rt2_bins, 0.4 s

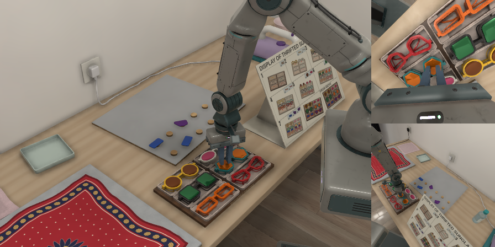R 449 -3 831, -1 0 -100, 84 53 -1, 13. Base. Camera 284 1004 1719, 22 -78 -59, -97 -26 -2

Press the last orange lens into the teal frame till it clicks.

0 128 128 114 128 128 128 225 128 128 128
